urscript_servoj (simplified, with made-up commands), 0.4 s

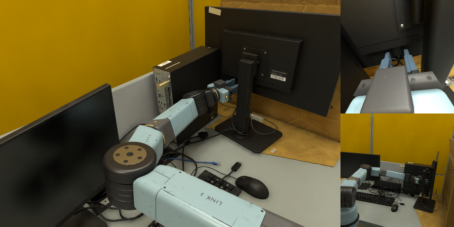R joints -19 87 -81 92 -21 28 111, 783 -505 217, -16 -99 1, -99 16 -1, 37. Camera 290 286 666, 65 -54 -53, -68 -72 -9
servoj([-0.3256, 1.5175, -1.4209, 1.5984, -0.3682, 0.4937, 1.9290])
rq_move(154)

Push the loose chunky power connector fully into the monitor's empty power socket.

servoj([-0.3646, 1.2945, -1.2601, 1.6416, -0.3086, 0.5012, 1.8169])
